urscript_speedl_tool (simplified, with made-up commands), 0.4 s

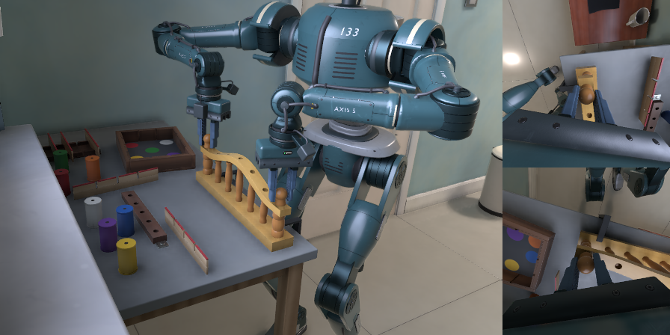R -95 469 1211, -1 100 -1, 85 0 -53, 26. L 84 463 905, 0 100 2, -98 0 -19, 26. Base. Camera 586, 2 41 91, 100 -5 0

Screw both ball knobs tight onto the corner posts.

right: speedl(in_tool([-0.001, 0.002, 0.000, 0.01, 0.00, 2.04]), a=5)
right: rq_move(201)
left: speedl(in_tool([0.000, 0.002, 0.000, 0.01, -0.01, 2.05]), a=5)
left: rq_move(201)
set_base([0.000, 0.000, 0.000])
